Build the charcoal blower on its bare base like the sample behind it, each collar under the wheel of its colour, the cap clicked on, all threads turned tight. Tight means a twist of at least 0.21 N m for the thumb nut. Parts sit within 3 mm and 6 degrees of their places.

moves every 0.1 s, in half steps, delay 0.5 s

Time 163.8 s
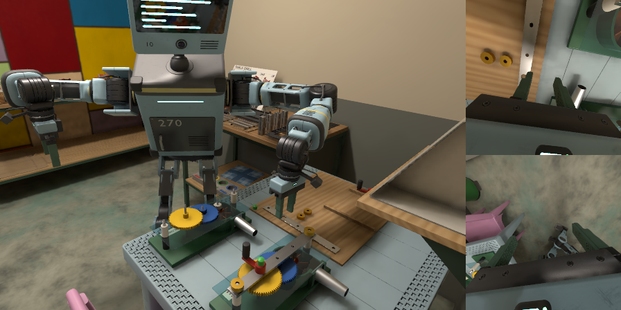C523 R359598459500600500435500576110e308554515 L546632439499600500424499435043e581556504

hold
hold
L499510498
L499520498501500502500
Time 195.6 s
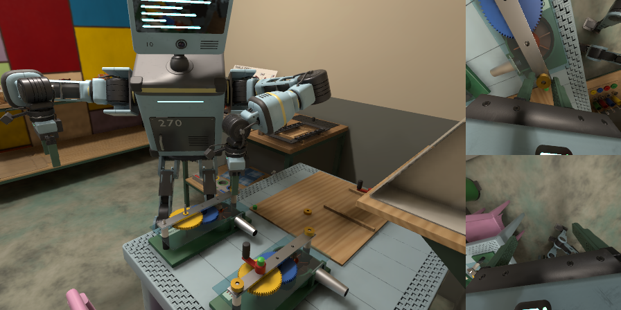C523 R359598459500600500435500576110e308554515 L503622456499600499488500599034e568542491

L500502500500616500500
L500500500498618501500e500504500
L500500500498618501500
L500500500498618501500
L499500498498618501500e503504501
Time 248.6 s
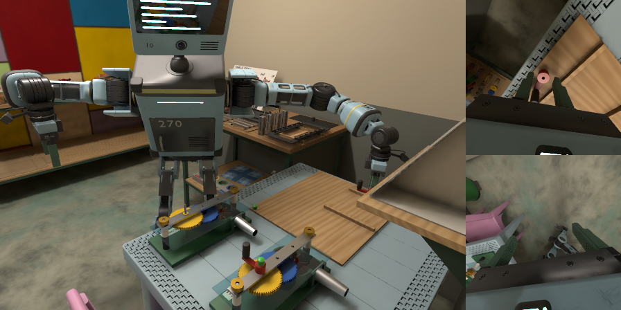C523 R359598459500600500435500576110e308555515 L640641496500600500463500407039e596563556

L498500501
hold
L500500500500500500477
hold
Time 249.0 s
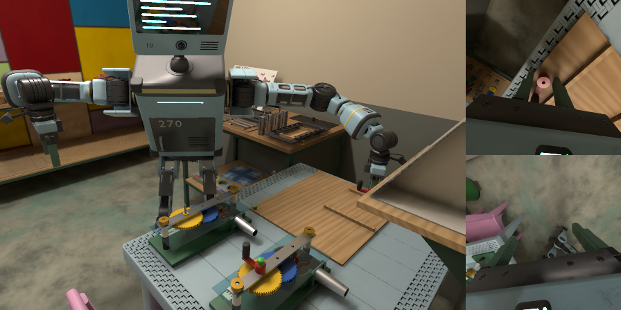C523 R359598459500600500435500576110e308555515 L640645496500600500463500407039e596564555

hold
hold
hold
hold
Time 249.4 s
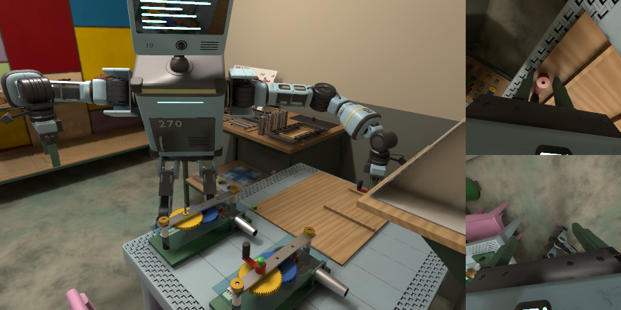C523 R359598459500600500435500576110e308555515 L640645496500600500463500407039e596564555

L497486499500500500490
L489472494
L465458486500502500500
L440450475
L420454467500504500500
L410466463
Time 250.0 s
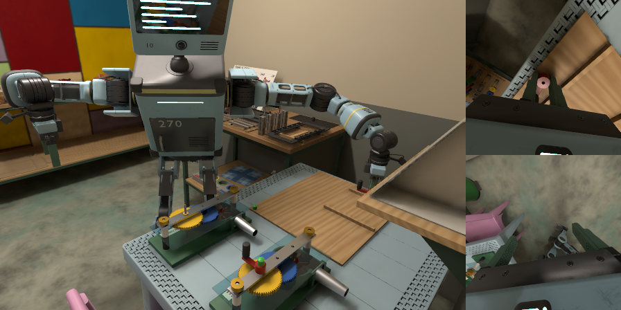C523 R359598459500600500435500576110e308555515 L640645496500600500463500407023e596564555

L404476461501504502500
L403480459501506502500
L400482456501506502500
L401484458501504502500
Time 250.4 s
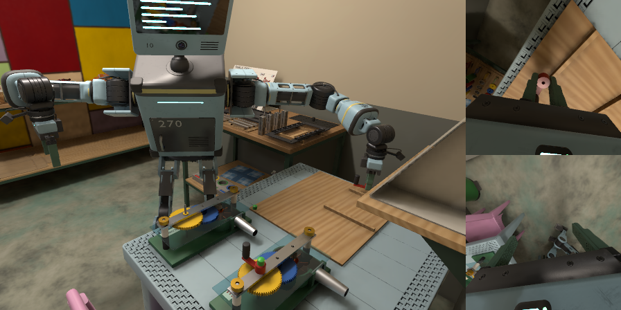C523 R359598459500600500435500576110e308555515 L632636493501600499462500407023e596563559

L401486458500504500500
L401486458500504500500
L402486460501504502500
L403484457499506503500
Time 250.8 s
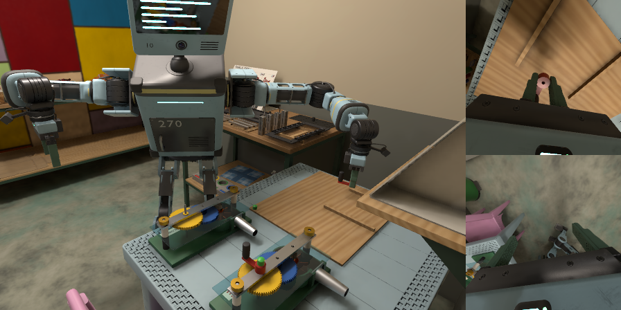C523 R359598459500600500435500576110e308555515 L612630485501600500459500409023e596562559

L403484459e498496439
L401484458500504500500e494492430
L403484457500504500500e489490425
L403486459501506502500
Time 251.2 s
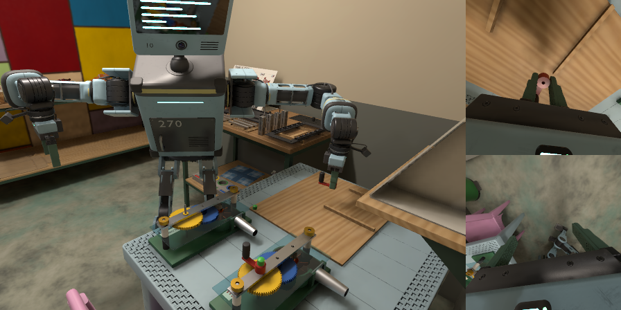C523 R359598459500600500435500576110e308555515 L590627476501600500456500410023e596562552

L401484458
L402484460500504500500
L403484459500506500500
L403484459
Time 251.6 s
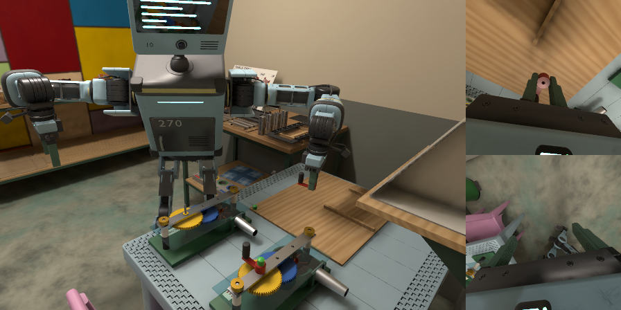C523 R359598459500600500435500576110e308555515 L569623467500600499453500412023e595561539

L403486459500504500500e454486416
L403486459500504500500
L403484457498504501500
L401484458498504501500
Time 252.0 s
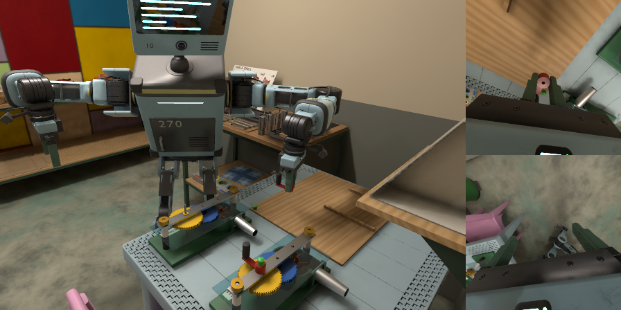C523 R359598459500600500435500576110e308555515 L547620458500600500450500413023e591560521

L401484458500506500500e430488427
L403484457501506502500e427484433
L401484458
L402486460500504500500
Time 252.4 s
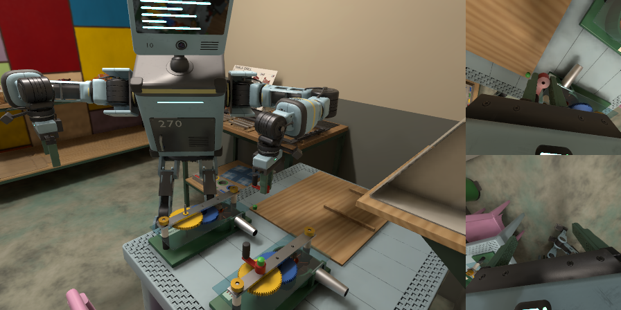C523 R359598459500600500435500576110e308555515 L526617449500600500447500415023e581558503

L403488457498506501500
L403490457498506501500
L406494460e409494461
L412498464500504500500e413492470
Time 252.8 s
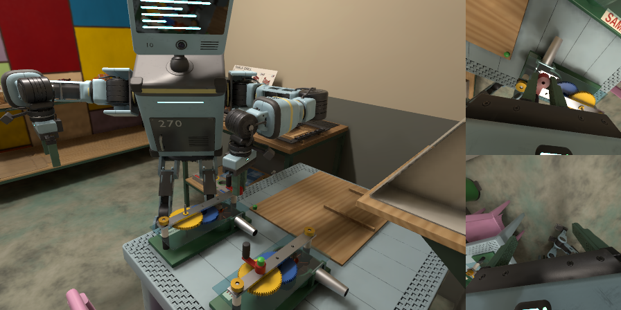C523 R359598459500600500435500576110e308555515 L505613440500600500444500417023e565556487

L439506473e435504480
L465514486e462508489
L486510493498500501500e488506497
hold
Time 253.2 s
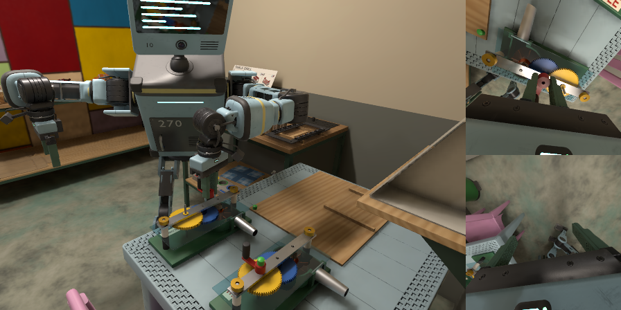C523 R359598459500600500435500576110e308555515 L483610431500600500441500419023e546555475

hold
hold
hold
L502504499
